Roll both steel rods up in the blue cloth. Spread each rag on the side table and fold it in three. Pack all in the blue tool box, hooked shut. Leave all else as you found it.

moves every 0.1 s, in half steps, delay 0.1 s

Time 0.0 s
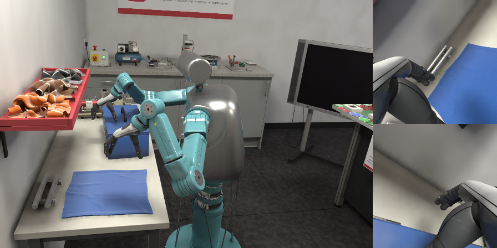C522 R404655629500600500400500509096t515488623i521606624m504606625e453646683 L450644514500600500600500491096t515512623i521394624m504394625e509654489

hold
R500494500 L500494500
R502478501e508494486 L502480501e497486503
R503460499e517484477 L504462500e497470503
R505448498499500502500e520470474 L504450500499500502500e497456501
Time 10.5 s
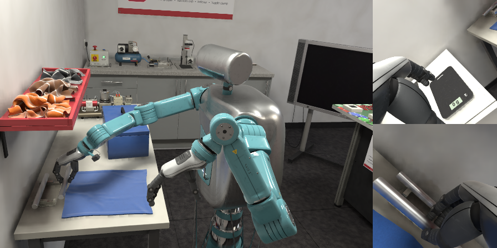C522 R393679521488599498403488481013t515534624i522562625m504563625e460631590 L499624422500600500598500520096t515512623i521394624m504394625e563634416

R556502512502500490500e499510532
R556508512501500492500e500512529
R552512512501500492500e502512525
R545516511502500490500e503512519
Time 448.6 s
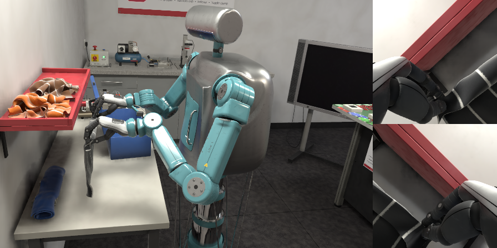C522 R412624559431571484431429484000t515537625i524548625m505550626e481638635 L424624499430570489570571511000t516459622i521446625m504448623e518638455

hold
hold
hold
hold
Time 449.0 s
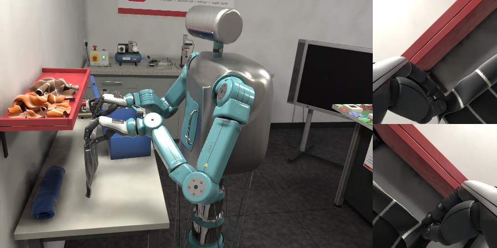C522 R412624559431571484431429484000t515537625i524548625m505550626e481638635 L424625499430570489570571511000t516459622i521446625m504448623e518638455

hold
hold
hold
hold
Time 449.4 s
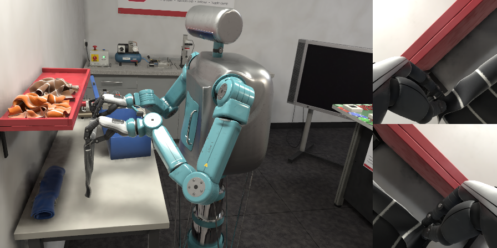C522 R412624559431571484431429484000t515537625i524548625m505550626e481638635 L424624499430570489570571511000t516459622i521446625m504448623e518638455

hold
hold
hold
hold
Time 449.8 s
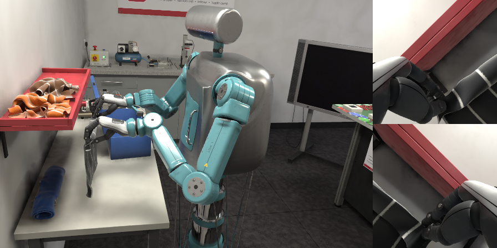C522 R412624559431571484431429484000t515537625i524548625m505550626e481638635 L424624499430570489570571511000t516459622i521446625m504448623e518638455

hold
hold
hold
L498500499
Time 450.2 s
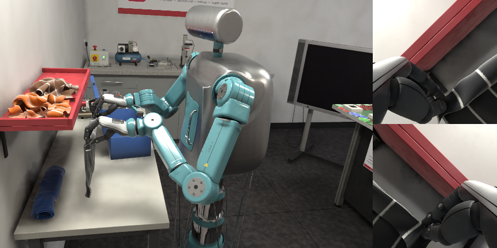C522 R412624559431571484431429484000t515537625i524548625m505550626e481638635 L424625499430570489570571511000t516459622i521446625m504448623e518638455

R494506499 L495504498
R487512499499500502500 L489510495499498502500
R481518498500500504500 L484518493498498504500
R477522498499500506500 L479524493500498504500
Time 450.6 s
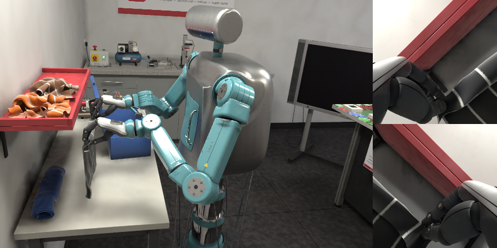C522 R410626558430570484432429485000t515537625i524548625m505550626e481638635 L422626498429570488569572511000t516459622i521446625m504448623e518638455

R475526498 L475526493
R477530497500500500500 L476530494500498500500
R496534500501500494500 L495532498500498496500
R516534503502500490500i495487494 L516536503502500490500
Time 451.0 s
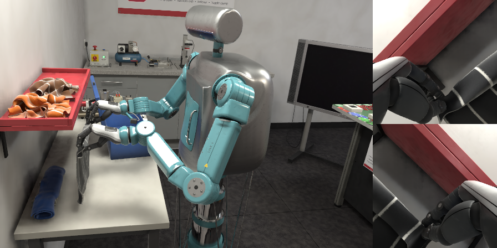C522 R405632558429569484433428484000t515537625i524548625m505550626e482638635 L417632496429569487568572512000t516459622i521446625m504448623e519639456

R528532506503500488500e512500512 L530532507503500488500e516500494
R531530505504500486500 L532530507502500486500
R530530507502500486500 L530530507502500486500
R531532505503500484500 L529532504502500486500
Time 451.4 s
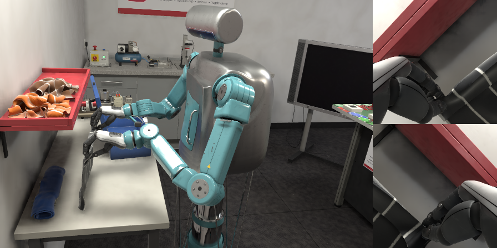C522 R411639559436575486427434483000t514537625i523548625m505550626e484639637 L423639498435575488574566513000t516459622i521446625m504448623e522640456

R531530505505500485500 L531530505502500486500
R531530505505500485500 L531530505503500484500
R530530507503500484500 L530530507503500484500
R530530507503500484500 L530530507503500484500
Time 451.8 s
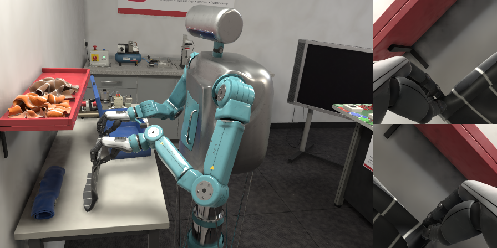C522 R418646560445582488420443482000t514537625i523548625m505550626e488640638 L430646499444582490581557514000t516459622i521446625m504448623e525641456

R530530507505500485500i497486493 L530530507503500484500
R530530507505500485500 L531530505503500484500
R530530507505500485500 L531530505503500484500
R530530507505500485500e508500508 L528530506503500484500
